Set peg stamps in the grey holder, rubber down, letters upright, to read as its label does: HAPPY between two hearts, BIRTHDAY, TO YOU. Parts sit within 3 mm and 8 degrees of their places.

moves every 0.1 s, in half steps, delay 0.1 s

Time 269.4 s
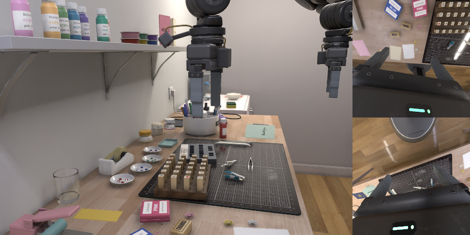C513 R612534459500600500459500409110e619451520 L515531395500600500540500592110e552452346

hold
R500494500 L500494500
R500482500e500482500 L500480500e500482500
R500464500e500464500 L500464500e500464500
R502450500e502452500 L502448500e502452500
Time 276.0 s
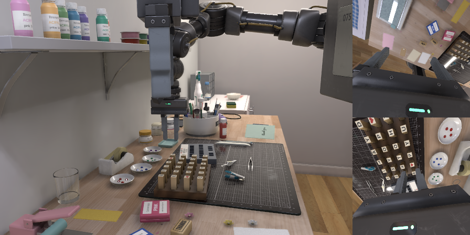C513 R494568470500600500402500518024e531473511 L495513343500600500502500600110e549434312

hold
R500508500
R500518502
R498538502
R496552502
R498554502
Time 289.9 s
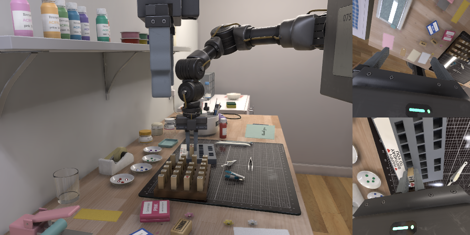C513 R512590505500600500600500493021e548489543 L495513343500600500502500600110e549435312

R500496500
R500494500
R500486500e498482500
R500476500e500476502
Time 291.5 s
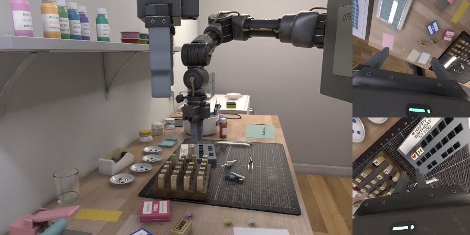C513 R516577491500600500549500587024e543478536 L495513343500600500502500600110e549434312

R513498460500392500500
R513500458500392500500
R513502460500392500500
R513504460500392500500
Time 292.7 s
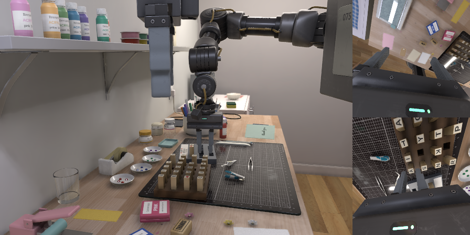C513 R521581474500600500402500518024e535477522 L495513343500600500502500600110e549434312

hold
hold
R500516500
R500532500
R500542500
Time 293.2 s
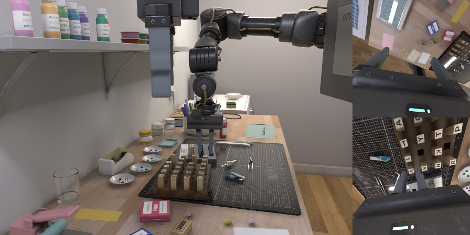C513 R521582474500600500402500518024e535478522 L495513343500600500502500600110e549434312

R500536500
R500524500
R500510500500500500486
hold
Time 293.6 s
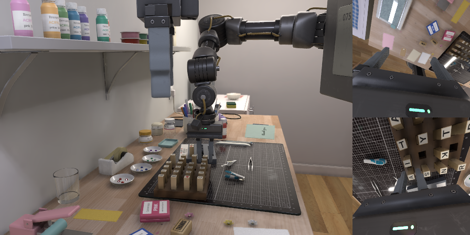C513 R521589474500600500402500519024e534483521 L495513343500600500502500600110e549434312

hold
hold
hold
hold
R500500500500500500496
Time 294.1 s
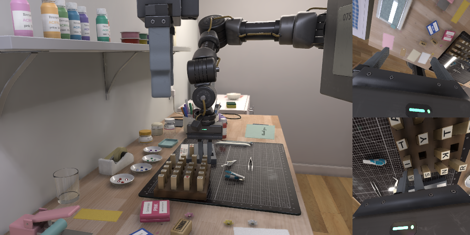C513 R521590474500600500402500518014e534484521 L495513343500600500502500600110e549434312

R500496500500500500505
R500490500
R500474500
R502458502500502500500
R500446502500520500500
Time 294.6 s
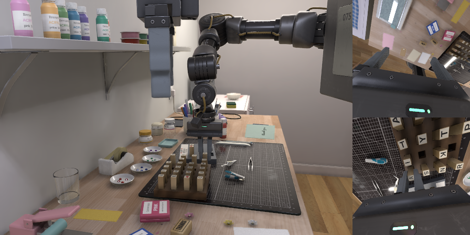C513 R521586474500600500402500518014e534482522 L495513343500600500502500600110e549434312

R500444504500542500500
R496444512500570500500e514462518
R495450524500592500500e521466530
R489462538500606500500e525482539
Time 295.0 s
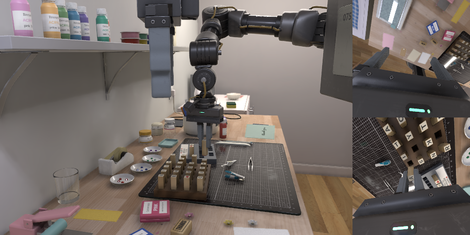C513 R521575476500600500414500552014e536475525 L495513343500600500502500600110e549434312

R487476550500610500500e527494543
R487490556500608498500e527502543
R485496556500608500500e527506541
R485500556502608500500e525508537
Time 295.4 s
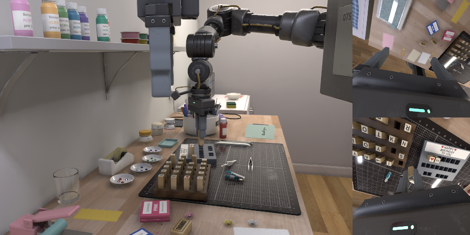C513 R518571486500600500474501596014e542472533 L495513343500600500502500600110e549434312

R485500558502608500500
R487500558500608500500
R487500556500608500500
R487502556500608500500
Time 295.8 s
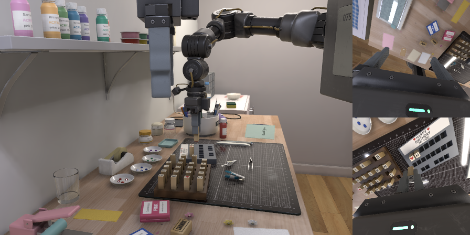C513 R516571498500600500548500588014e547475541 L495513343500600500502500600110e549434312

R485502554500608500500e521512524
R487506548500606500500e516508518
R491508538500604500500
R495512524500584500500
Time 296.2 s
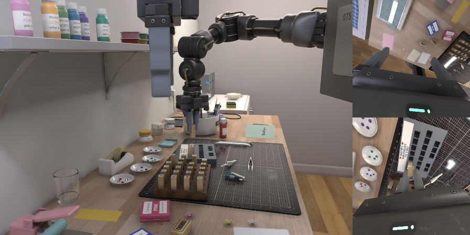C513 R513571508500600500595500531014e552477547 L495513343500600500502500600110e549434312

R496512514500562500500
R498510504502532500500
R500506500502512500500
R500502498500502500500
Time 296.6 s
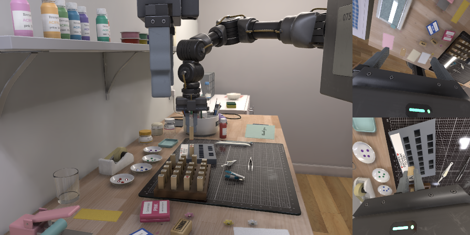C513 R512574511500600500600500494014e553480548 L495513343500600500502500600110e549434312

hold
hold
R500512498
R500526494
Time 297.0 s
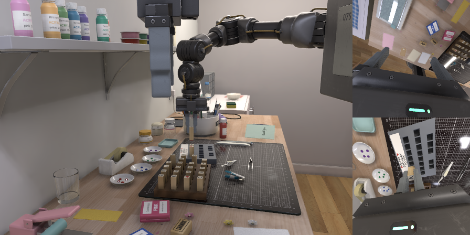C513 R512574510500600500600500493014e553480548 L495513343500600500502500600110e549434312

R502544494
R502554498
R500554500
R500546500
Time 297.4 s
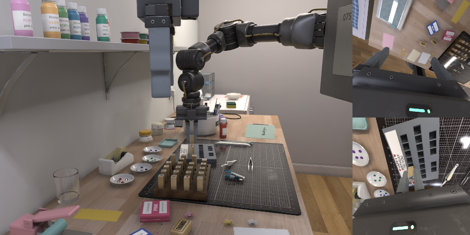C513 R512583510500600500600500493014e551485547 L495513343500600500502500600110e549434312

R500532500
R502522500
R500510500
hold
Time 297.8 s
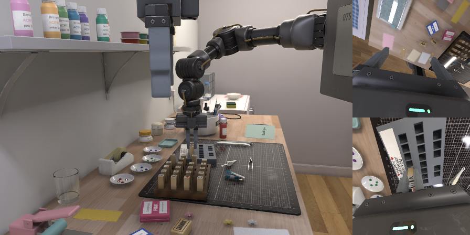C513 R512590510500600500600500493014e551490546 L495513343500600500502500600110e549434312

hold
R500500500500500500510
hold
hold
hold
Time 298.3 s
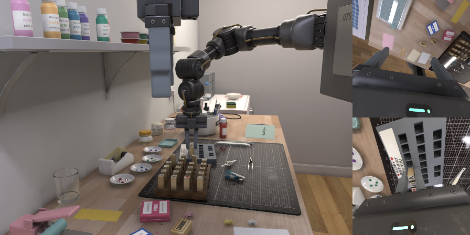C513 R512590510500600500600500493024e551490546 L495513343500600500502500600110e549434312

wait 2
R500498500
R500492500
R500478500e500482502
R500460500e504472504
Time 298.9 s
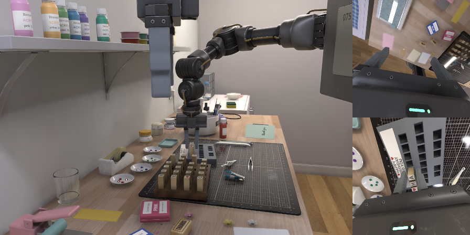C513 R512589510500600500600500493024e551490546 L495513343500600500502500600110e549434312

R496448490500490500500e500468500
R491448474500470500500e490464488
R483460458500444500500
R477476444500416500500
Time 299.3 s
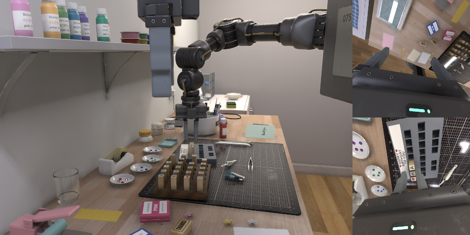C513 R511579507500600500600500507024e550484546 L495513343500600500502500600110e549435313

R473492439500400500500
R473498437500392500500
R473500439500392500500e459484439
R473500437500392500500e461482437
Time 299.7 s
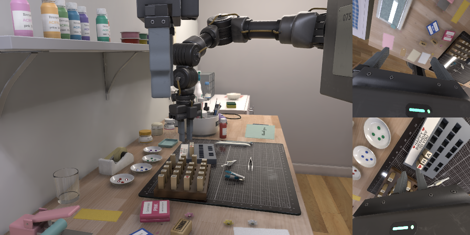C513 R506577494500600500572500570024e543480536 L495513343500600500502500600110e549434312

R473498437500392500500e463484433
R473500437500392502500e467484433
R473500437500390502500
R473500437500392500500
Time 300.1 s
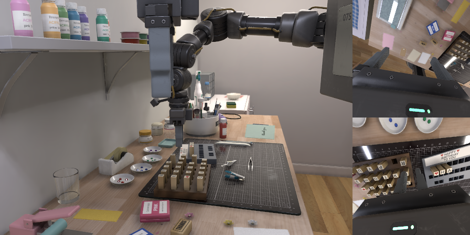C513 R500577481500600500504500600024e535477523 L495513343500600500502500600110e549434312

R473500437500392500500
R475500439498392500500e479498436
R477504444498392500500e483502444
R479510452500392500500e485514452
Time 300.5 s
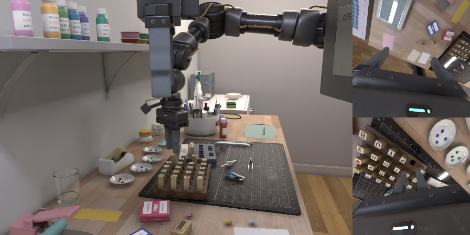C513 R494577468500600500433500574024e530475509 L495513343500600500502500600110e549434312

R485514466500404502500e489516466
R492516480498426502500e493510476
R496514492498454500500e496506484
R498510498500480500500
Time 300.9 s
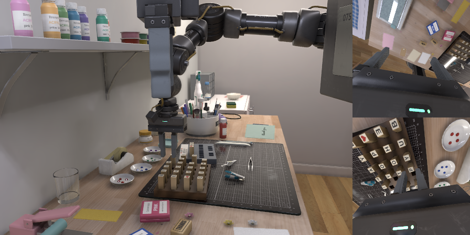C513 R492580462500600500403500523024e527477501 L495513343500600500502500600110e549434312

hold
hold
hold
hold
R502516500
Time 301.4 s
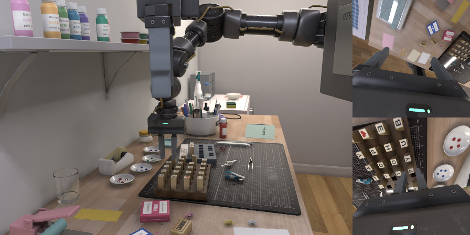C513 R491581462500600500402500519024e527477500 L495513343500600500502500600110e549434312

R502532500e498532500
R502542500e498544500
R500538500e498540502
R500524500
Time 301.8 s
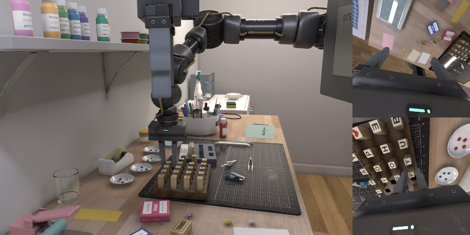C513 R492587462500600500402500519024e527483500 L495513343500600500502500600110e549435312

R502510500500498500486
R500502498
R500500500500500500500
hold
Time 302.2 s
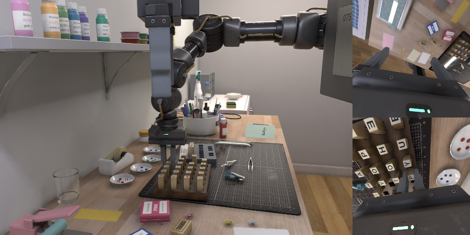C513 R492590462500600500402500518014e527486499 L495513343500600500502500600110e549434312

hold
R500494500500500500496
R500486500500500500505
R500464500
R502444502500502500500
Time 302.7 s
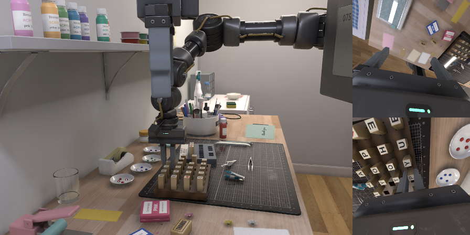C513 R492588462500600500402500518014e527485500 L495513343500600500502500600110e549435312

R504430508500520500500
R508430518500542500500
R515444540500570500500
R521462558500594500500
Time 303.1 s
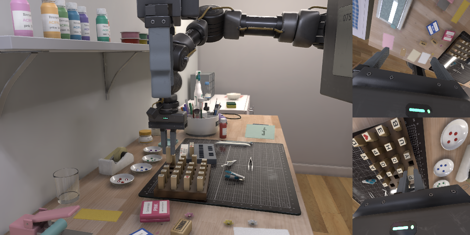C513 R492576464500600500405500532014e528477504 L495513343500600500502500600110e549435312

R528482571500606498500
R530494575500608498500
R530500575500608498500e532510573
R530500575500608500500
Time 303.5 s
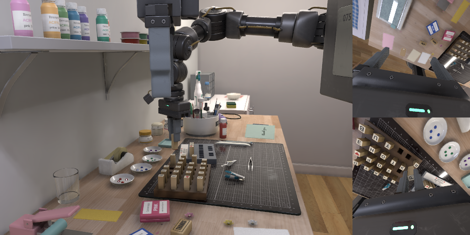C513 R497571477500600500447500585014e534477519 L495513343500600500502500600110e549435312

R530500573500608500500e537506567
R530500573500608500500e539496561
R530498575500608498500e541496559
R530500573500608498500e543504559
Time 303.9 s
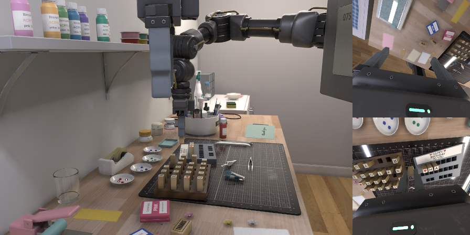C513 R503571492500600500521500598014e541478534 L495513343500600500502500600110e549434312

R530500573500608498500e545508557
R527502569502608500500e541502547
R525504563502608500500e539496541
R521506552500604500500e535502535
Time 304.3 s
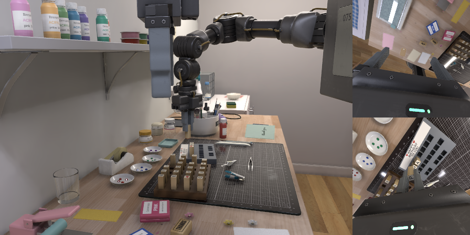C513 R509571507500600500583500556014e550478545 L495513343500600500502500600110e549435312

R515512536500586498500
R508514520500560498500
R502512508500532500500
R500506502
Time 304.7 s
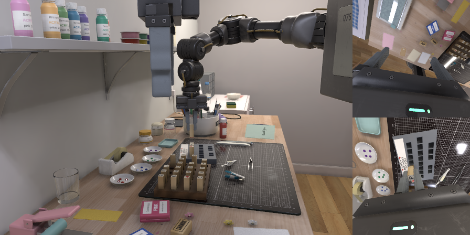C513 R513573515500600500600500499014e555480550 L495513343500600500502500600110e549435312

hold
R500500500500500500500
hold
hold
hold
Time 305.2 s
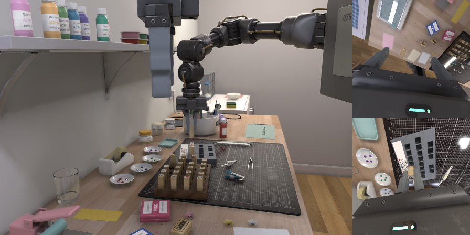C513 R513574515500600500600500493014e556481551 L495513343500600500502500600110e549435312

R502512496
R502526492
R500544494
R500556496
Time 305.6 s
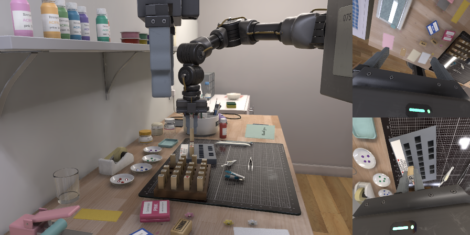C513 R513577514500600500600500493014e555482550 L495513343500600500502500600110e549435312

R500556500
R500548500
R500532500
R502520500500500500510
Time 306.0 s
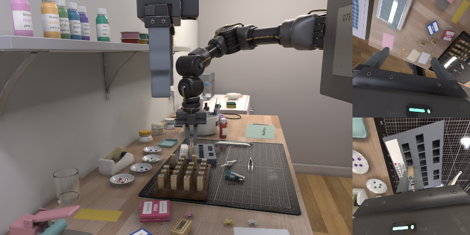C513 R512588514500600500600500493014e553489549 L495513343500600500502500600110e549435312

R500510500
R500504500
hold
R500498500
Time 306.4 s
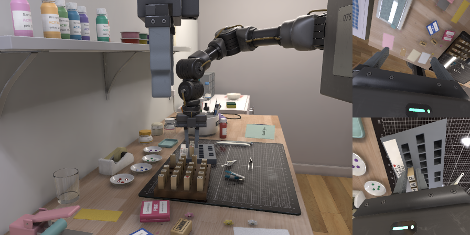C513 R513590514500600500600500493024e553490548 L495513343500600500502500600110e549435312

R500492500
R500482500e498482500
R500460498
R500440490500496500500
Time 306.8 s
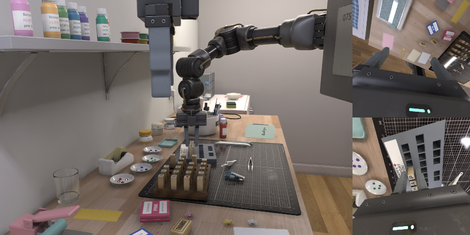C513 R513588514500600500600500493024e553489549 L495513343500600500502500600110e549434312

R497442462500480500500
R495458434500460500500
R492480416500430500500
R492492410500406500500
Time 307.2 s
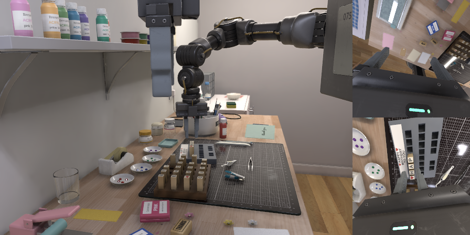C513 R512578505500600500599500513024e551483546 L495513343500600500502500600110e549434312

R492498408500394500500e451484437
R494500408500392500500e450482429
R494500408500392502500e454484427
R492500408500392500500
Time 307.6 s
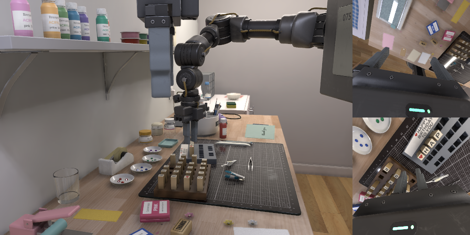C513 R510577487500600500565500576024e541480533 L495513343500600500502500600110e549434312

R492498408500392500500
R492500408500394500500
R492500408498394500500
R492500408498392500500e472482417
